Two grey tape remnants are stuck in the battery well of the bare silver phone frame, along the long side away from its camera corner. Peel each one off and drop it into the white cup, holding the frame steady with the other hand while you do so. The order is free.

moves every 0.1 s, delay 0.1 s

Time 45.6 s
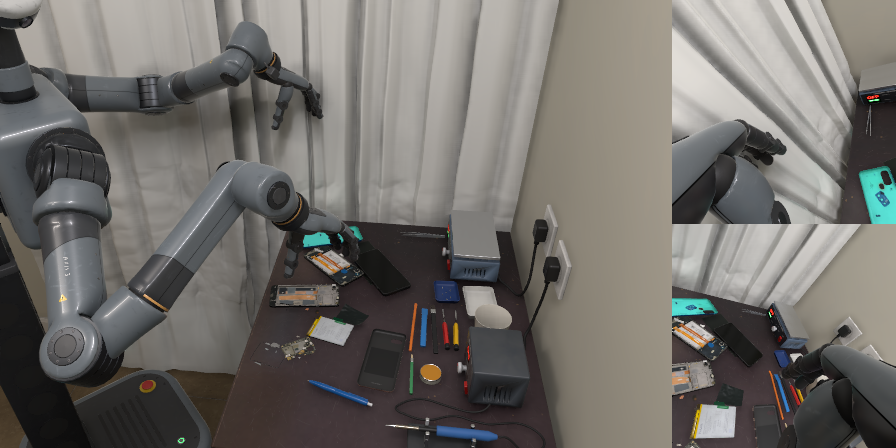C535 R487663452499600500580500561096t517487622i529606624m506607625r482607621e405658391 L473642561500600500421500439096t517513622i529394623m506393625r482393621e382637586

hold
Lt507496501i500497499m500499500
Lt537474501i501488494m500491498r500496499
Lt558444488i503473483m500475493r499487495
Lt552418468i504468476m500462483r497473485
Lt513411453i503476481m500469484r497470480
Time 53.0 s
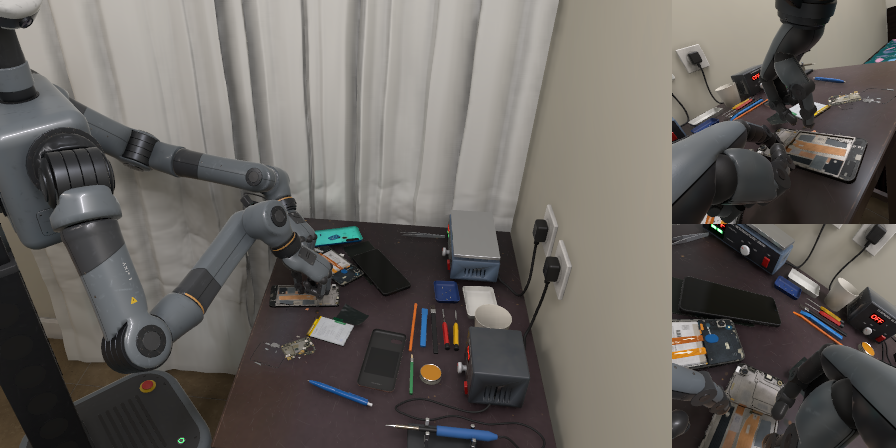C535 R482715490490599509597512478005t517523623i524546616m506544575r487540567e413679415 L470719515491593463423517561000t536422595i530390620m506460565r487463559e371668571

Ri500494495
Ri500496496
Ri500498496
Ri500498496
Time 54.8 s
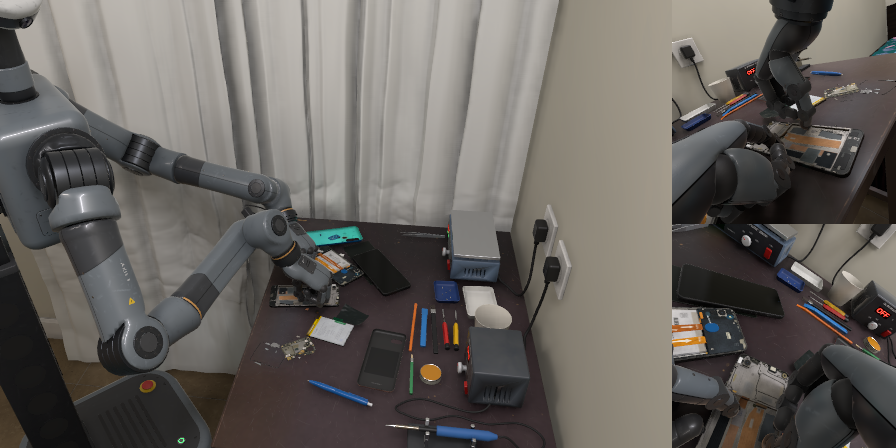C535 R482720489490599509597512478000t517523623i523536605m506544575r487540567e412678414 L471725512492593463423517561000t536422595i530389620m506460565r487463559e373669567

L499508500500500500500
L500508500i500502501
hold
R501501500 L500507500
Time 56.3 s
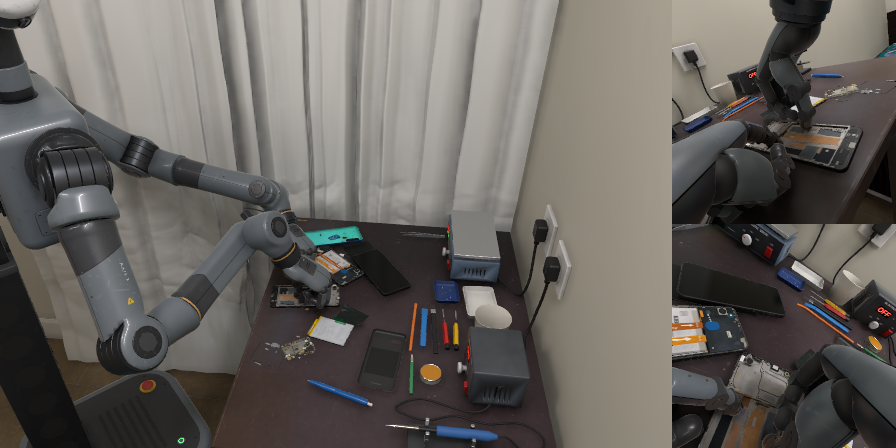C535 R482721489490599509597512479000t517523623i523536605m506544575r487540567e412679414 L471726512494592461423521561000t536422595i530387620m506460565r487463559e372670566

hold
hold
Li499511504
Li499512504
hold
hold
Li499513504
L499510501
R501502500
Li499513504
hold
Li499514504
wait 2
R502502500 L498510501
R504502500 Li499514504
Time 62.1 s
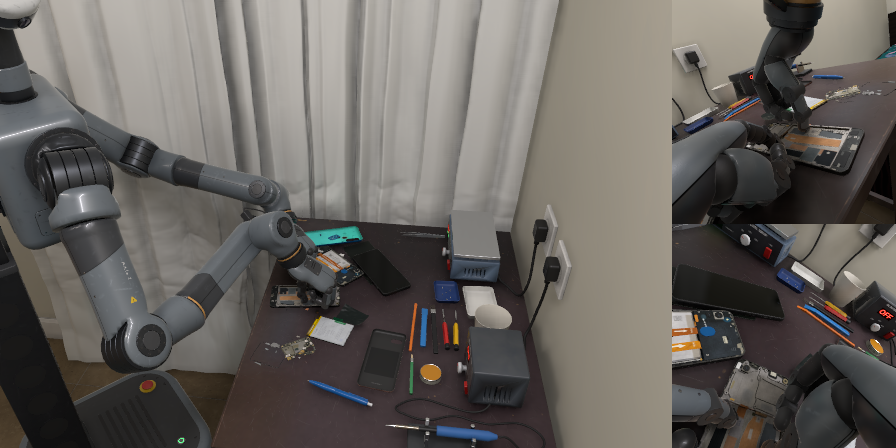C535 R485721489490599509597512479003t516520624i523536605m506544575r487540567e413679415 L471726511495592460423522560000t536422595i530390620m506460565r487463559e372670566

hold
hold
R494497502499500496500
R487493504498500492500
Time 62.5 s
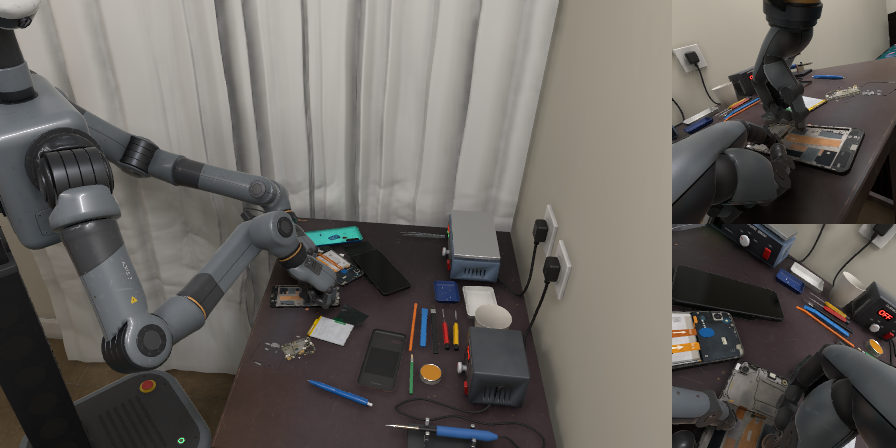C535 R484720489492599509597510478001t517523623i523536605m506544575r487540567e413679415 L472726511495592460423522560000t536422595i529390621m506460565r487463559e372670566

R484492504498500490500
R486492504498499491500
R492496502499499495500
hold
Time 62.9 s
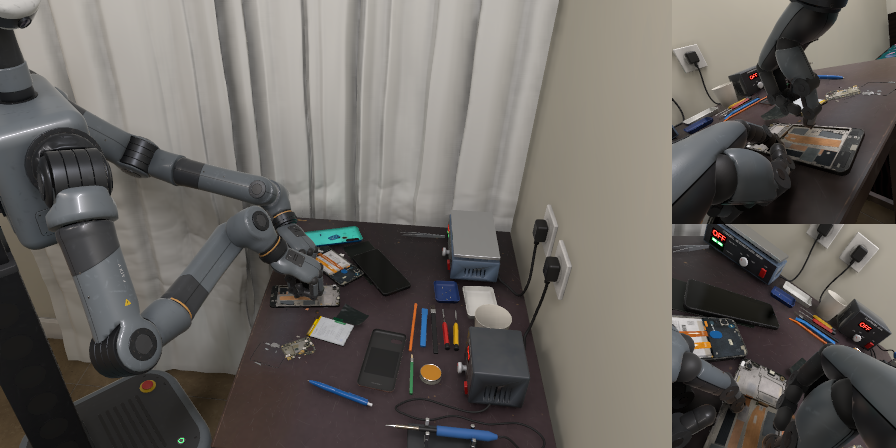C535 R478717490504600506598497479000t517523623i523536605m506544575r487540567e409679413 L471726511495592460423522560000t536422595i530390620m506460565r487463559e372670566

R501501500
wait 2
Rt500496501i501507508
Rt500486502i502529520
Rt500474501i504548521
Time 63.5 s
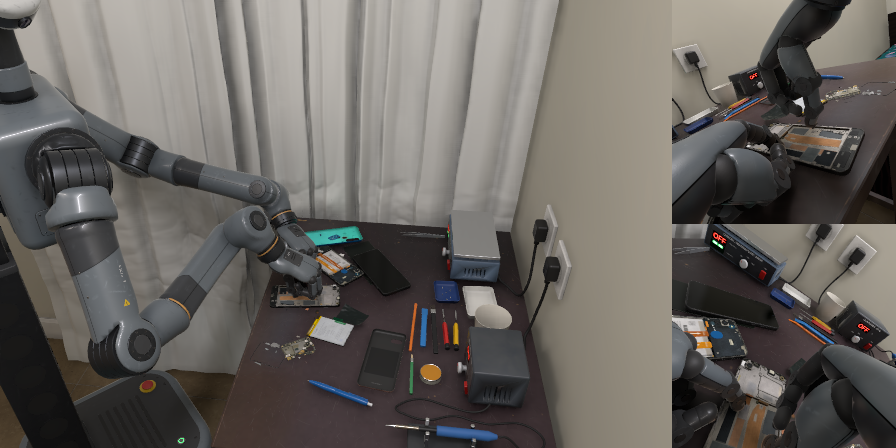C535 R478717490504600506598497479009t517518624i523544615m506544575r487540567e409679413 L471726511495592460423522560000t536422595i530390620m506460565r487463559e372670566

Rt500471498i505555510
Rt500477496i504540500
Ri502524496
hold
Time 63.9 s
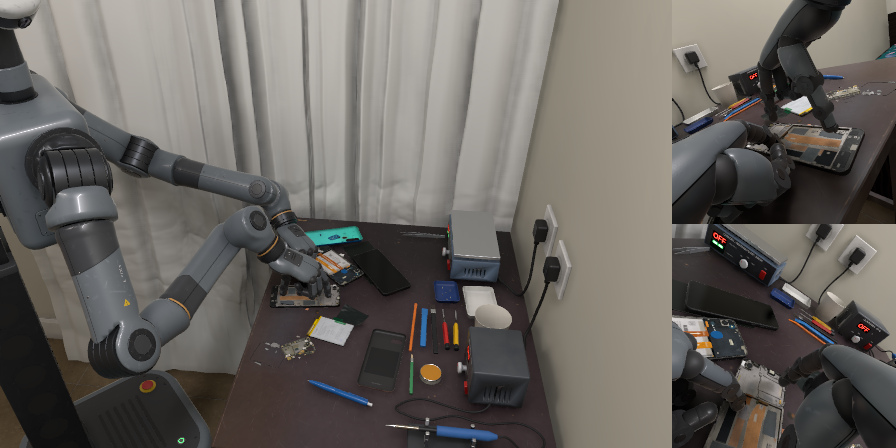C535 R478717490504600506598497479067t517489622i529601625m506544575r487540567e409679413 L471726511495592460423522560000t536422595i530390620m506460565r487463559e372670566

Li499515505
hold
Rt500509502i499494501
Rt500514502i499488501
Rt500517498i498485499 Li499515504
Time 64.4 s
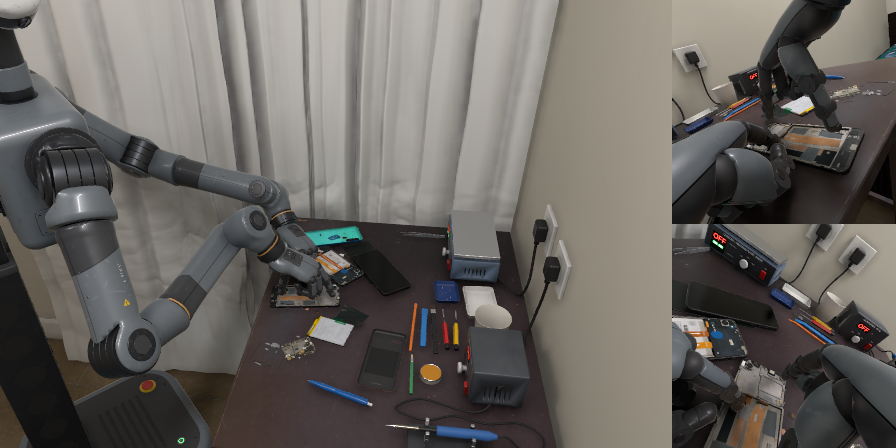C535 R478717490504600506598497479061t517494623i528598625m506544575r487540567e409679413 L471726511495592460423522560000t536422595i530390621m506460565r487463559e372670566

Rt500513494i499488495 Li499514504
Rt500511488i499488488
Rt500512487i499488486
Rt500511490i499489489
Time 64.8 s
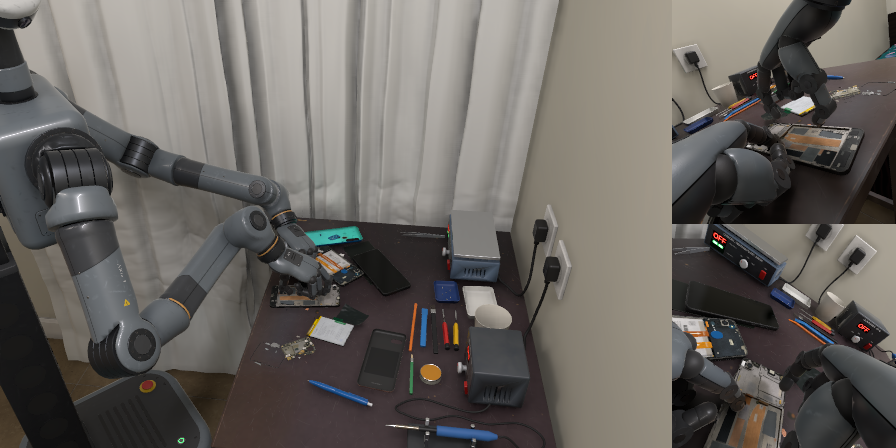C535 R478717490504600506598497479034t517512613i527580614m506544575r487540567e409679413 L471726511495592460423522560000t536422595i530390621m506460565r487463559e372670566

Rt500511495i499490495
Rt500509498i499491499
Rt500512499i499488500
Rt501502499i500498499m500500499r500500499
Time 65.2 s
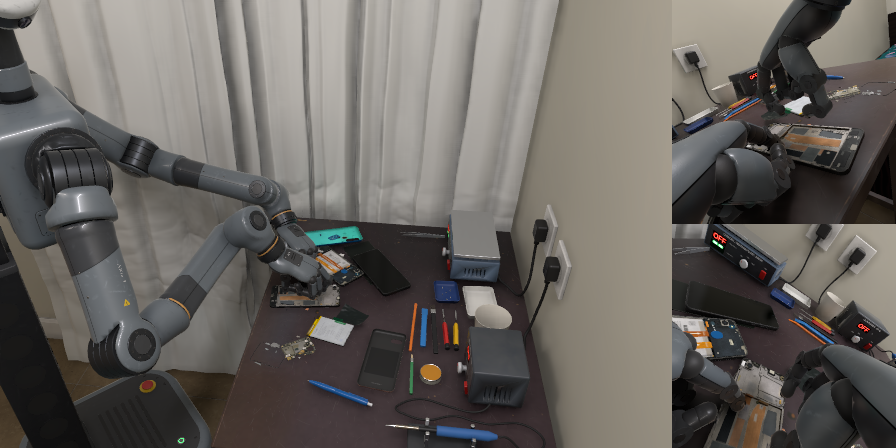C535 R478717490504600506598497479015t517525608i526567609m506544575r487540567e409679413 L471726511495592460423522560000t536422595i530390621m506460565r487463559e372670566

Rt500495500i500499500m500500499 Li499514503
Rt500498500i500497500m500499500
Rt500501500m500500501
Rt500504500r500500501
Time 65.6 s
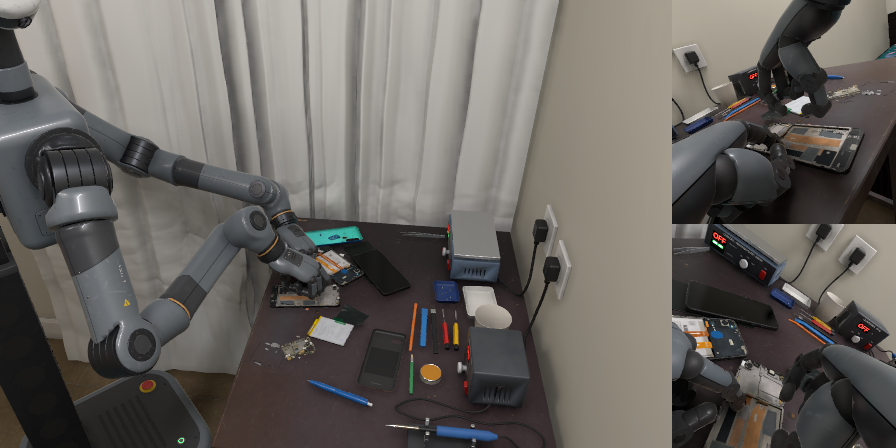C535 R478717490504600506598497479013t517524608i525563609m506543575r487540566e409679413 L471726511495592460423522560000t536422595i530390620m506460565r487463559e372670566

Rt500504500
Rt500504500 Li499515504
Rt500504500
Rt500502499i500497499m500500499r500500499
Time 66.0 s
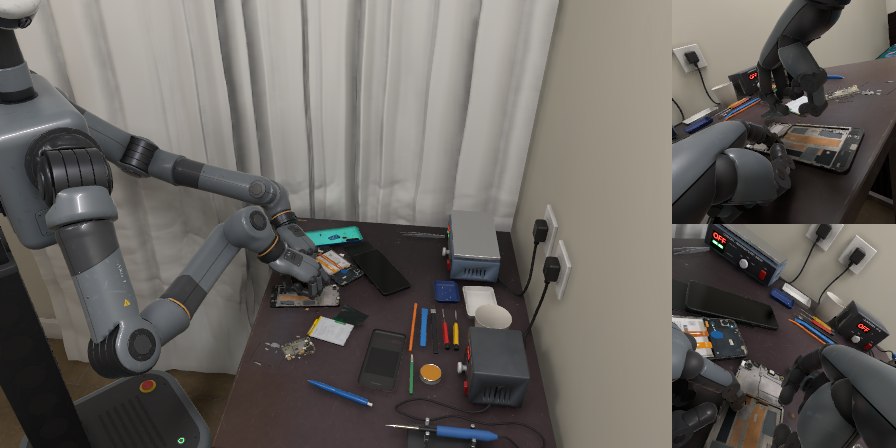C535 R478717490504600506598497479008t517529608i525562609m506544575r487540567e409679413 L471726511495592460423522560000t536422595i530390620m506460565r487463559e372670566

Rt501507497i499492496m500500497r500500497 Li499516505
Rt500499500i500500499m500500499r500500499
Rt500500501i500503501m500500501r500500501
hold
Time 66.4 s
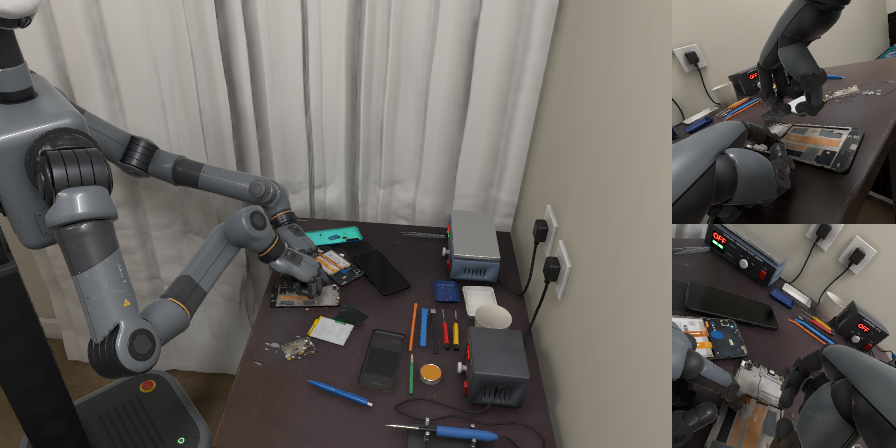C535 R478717490504600506598497479005t518531607i525560607m506544574r487540566e409679413 L471726511495592460423522560000t536422595i530390620m506460565r487463559e372670566

Rm500500501
hold
R501502500t500503500i500498500
R500507500t500502500i500499500
R498513499500501500500t501506498i500495498m500500498r500500498
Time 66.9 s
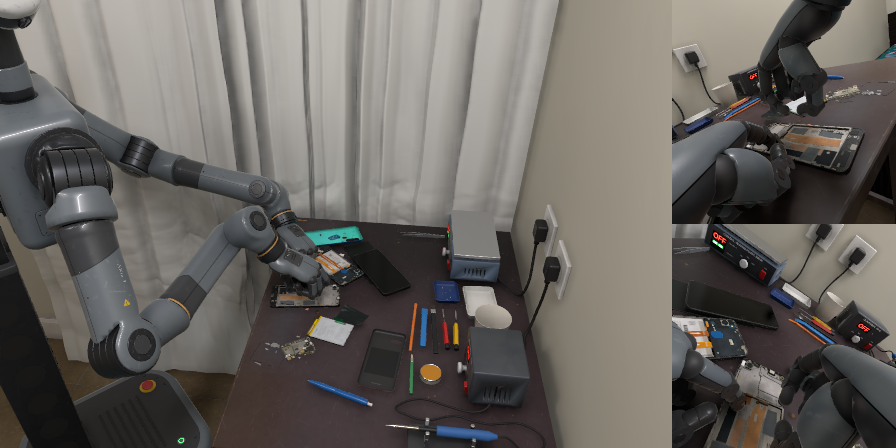C535 R478718490504600506598497479003t518532608i525561609m506544575r487540567e409679413 L471726511495592460423522560000t536422595i530390621m506460565r487463559e372670566

R498517498t500499500i500499500m500500499r500500499
R498517498500500499500t500503498i500496498m500500499r500500499
R499511499t499499501i500500501m500500501r500500501
Rt500501500i500499500
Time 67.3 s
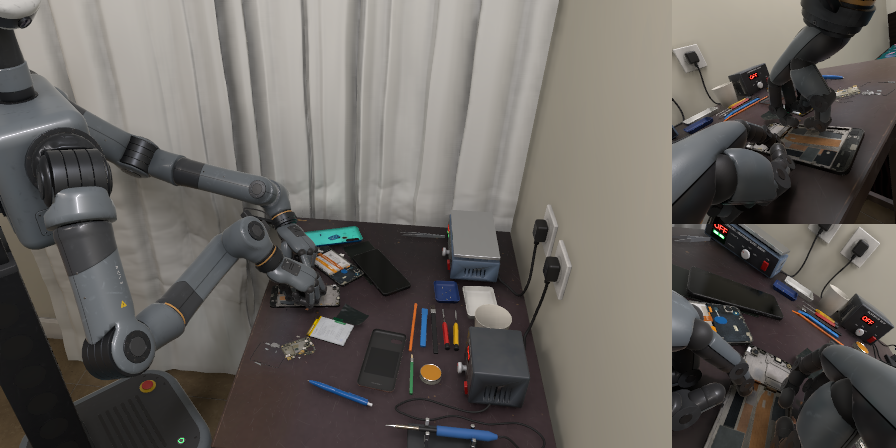C535 R477724489505600506598496479000t518535606i525557607m506544574r487540566e406679412 L471726511495592460423522560000t536422595i530390621m506460565r487463559e372670566

Rt501504499i500496499m500500498r500500498
Rt500500501i500501501m500500501r500500501
Rm500500501r500500501
R501502500
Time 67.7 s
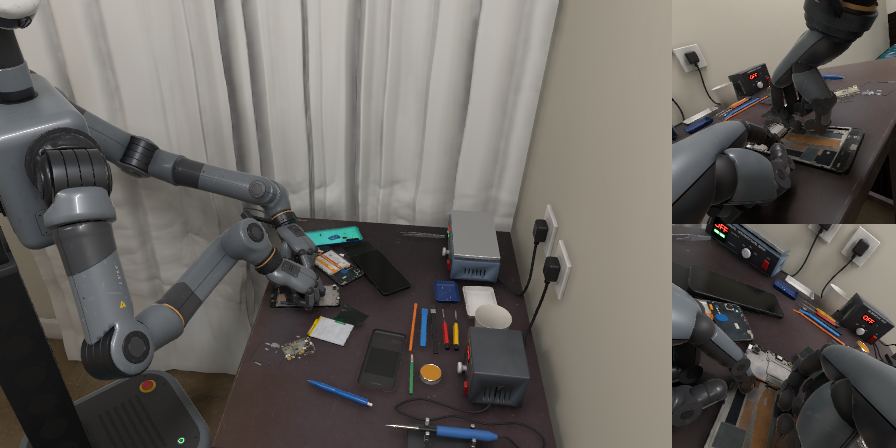C535 R477724489505600506598496479000t518536607i525557608m506544575r487540566e406679412 L471726511495592460423522560000t536422595i530390621m506460565r487463559e372670566

R501504500
R501504500e503499500
R501501500
hold
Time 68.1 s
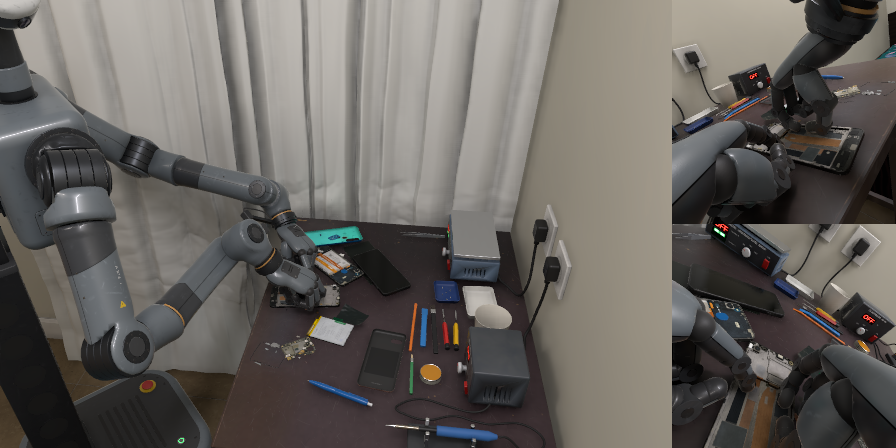C535 R477724489505600506598496479000t517535608i525558609m506544575r487540567e407679412 L471726511495592460423522560000t536422595i530390621m506460565r487463559e372670566

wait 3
Rt500499500
hold
R502501500
R503501500t499499500
R504502500
R504502500
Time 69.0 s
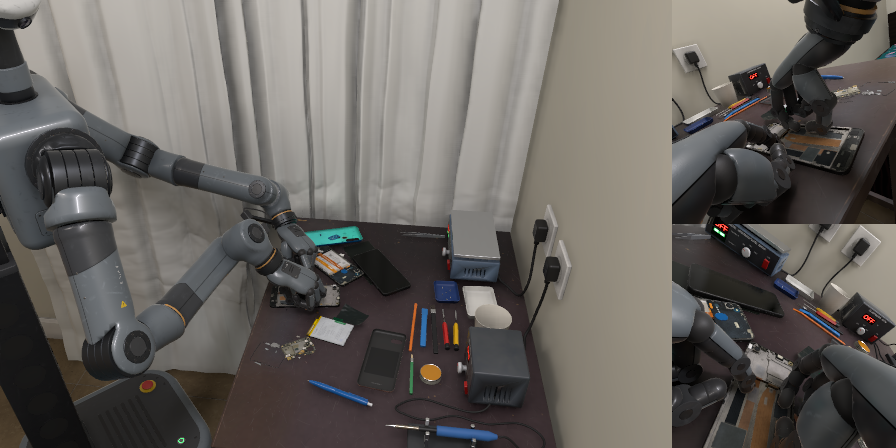C535 R478724489505600506598496479001t517534607i525558609m506544575r487540567e407679412 L471726511495592460423522560000t536422595i530390621m506460565r487463559e372670566

R503501500
Li498516504
hold
Rt501501500
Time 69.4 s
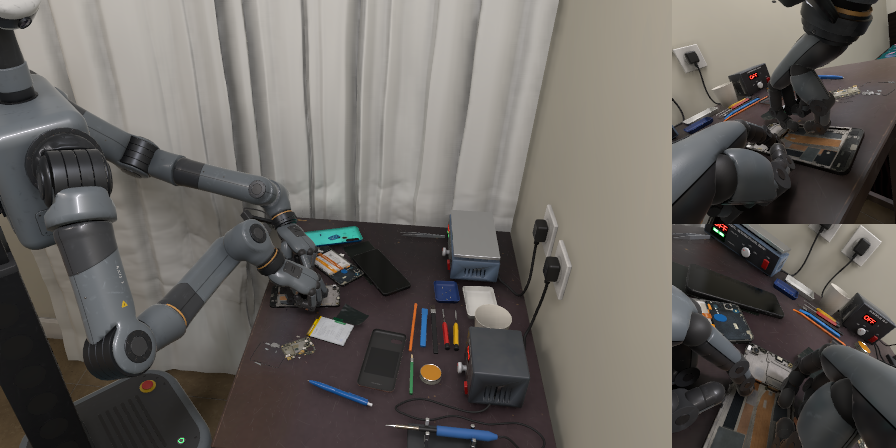C535 R478724489505600506598496479001t517534607i525559609m506544575r487540567e407679412 L471726511495592460423522560000t536422595i530390621m506460565r487463559e372670566

hold
R502502501
R504502501
hold
Rt501502500
hold
Rt501503500
hold
R503502500t502504500
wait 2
R502501500t502505499
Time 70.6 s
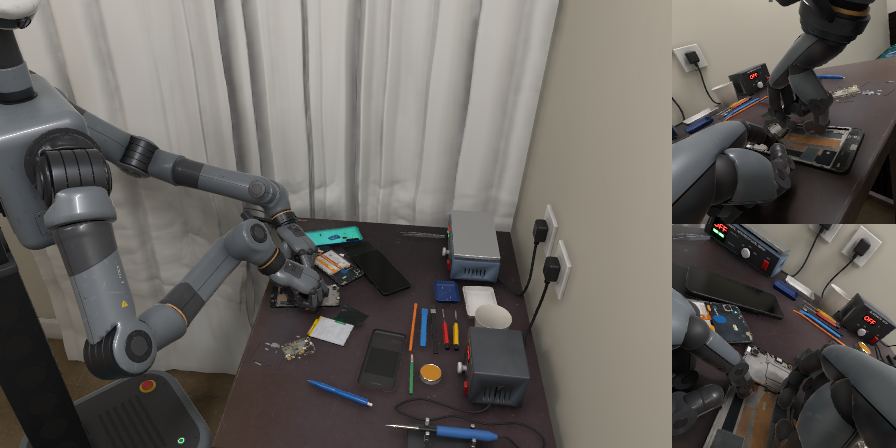C535 R478724489505600506598496479002t517533609i525559609m506544575r487540567e408679412 L471726511495592460423522560000t536422595i530390620m506460565r487463559e372670566

Li498517505
hold
Rt502505498
hold
R503501501
Rt502505498
hold
Rt502506497
hold
hold
R502500501
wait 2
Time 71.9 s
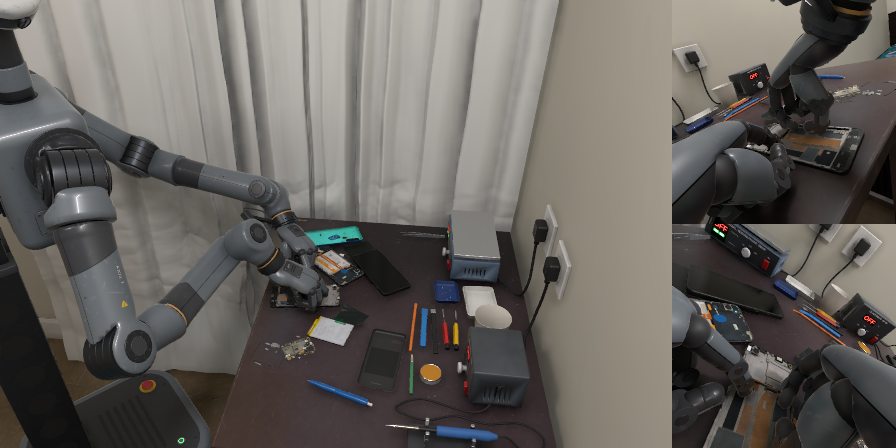C535 R478724489505600506598496479000t518536607i525559609m506544575r487540567e408679412 L471726511495592460423522560000t536422595i529390621m506460565r487463559e372670566

Rt500499500
Rt499496501 Li499516504
Rt499496502
hold
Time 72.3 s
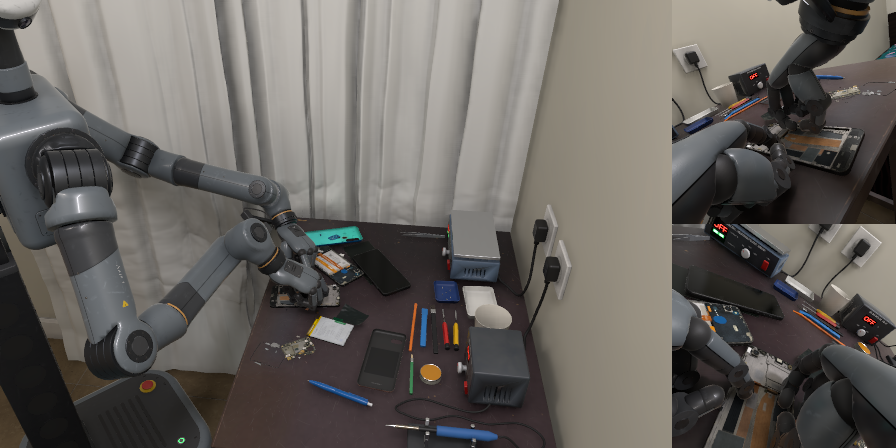C535 R479724489505600506598496479000t518536606i525559609m506544575r487540567e408679412 L471726511495592460423522560000t536422595i529390621m506460565r487463559e372670566

R499501500499500501500
R497501499499500502500
hold
hold
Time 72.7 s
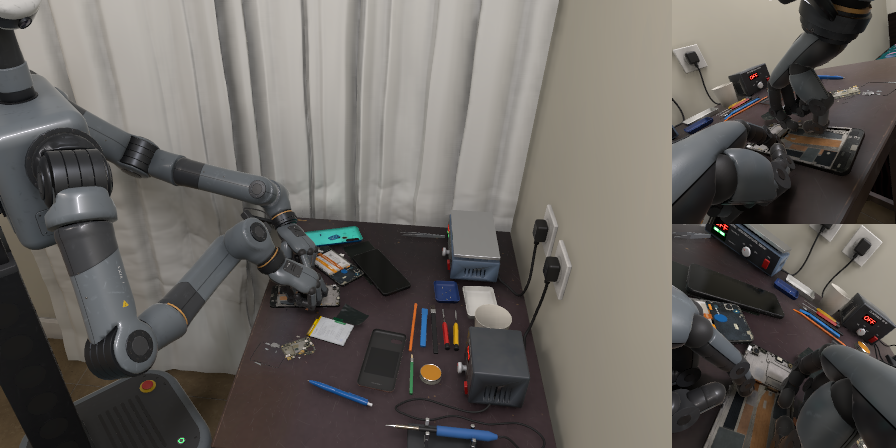C535 R478724489504600506598497479000t518535608i525559609m506544575r487540567e407679412 L471726511495592460423522560000t536422595i529390621m506460565r487463559e372670566

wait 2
R501502501
R501503500
R501503500
R501503500
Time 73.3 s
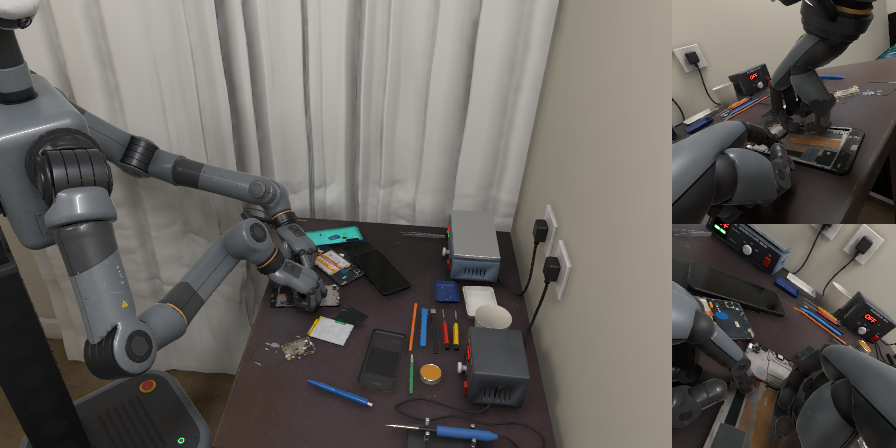C535 R478724489504600506598497479000t518535607i525559609m506544575r487540567e407679412 L471726511495592460423522560000t536422595i530390621m506460565r487463559e372670566

R501501500t499499500 Li499515504
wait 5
R502501500 Li499515503
R503502500
R503502500
R503501500 Li499517504
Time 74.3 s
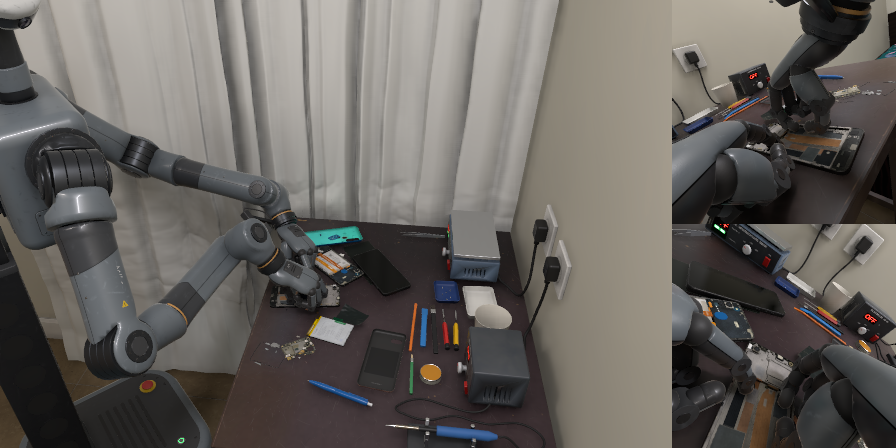C535 R478724489504600506598497479001t517534607i525559609m506544575r487540567e408679413 L471726511495592460423522560000t536422595i530390620m506460565r487463559e372670566

Rt500500501
hold
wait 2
R503502500 Li498517505
R504502500
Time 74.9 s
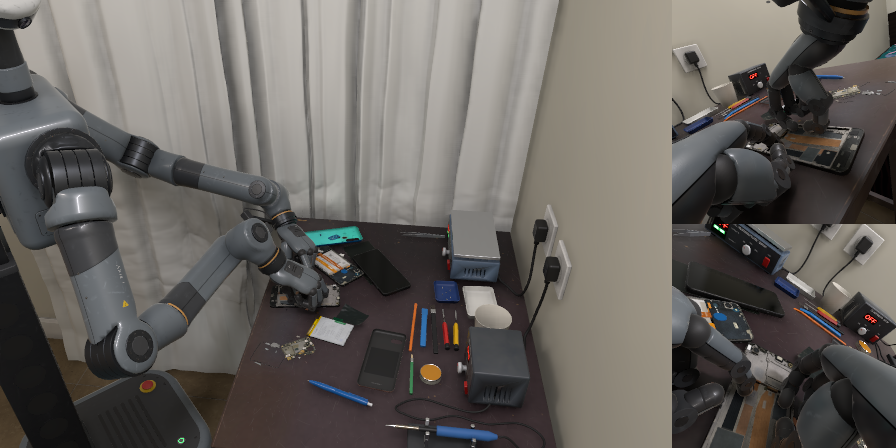C535 R478724489504600506598497479001t517534608i525559609m506544575r487540567e408679413 L471726511495592460423522560000t536422595i530390620m506460565r487463559e372670566

hold
Rt501501500
hold
Rt501502500 Li498517505
hold
R502502501
Rt501503499
hold
